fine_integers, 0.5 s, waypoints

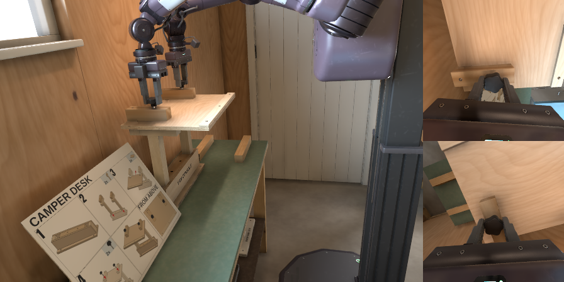R 624 -130 386, 0 0 -100, 22 98 0, 37. L 622 132 386, 0 1 -100, -99 15 0, 36. Base. Camera 166 986 609, 29 -88 -37, -96 -27 -9
62401,-13010,38597,3421,31219,-30,3699,62207,13178,38607,-20410,23800,27,3649,0,0,0

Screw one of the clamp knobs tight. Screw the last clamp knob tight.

62439,-13092,38555,3629,31203,-44,4999,62288,13221,38443,-20281,23969,54,5051,7,-12,-1
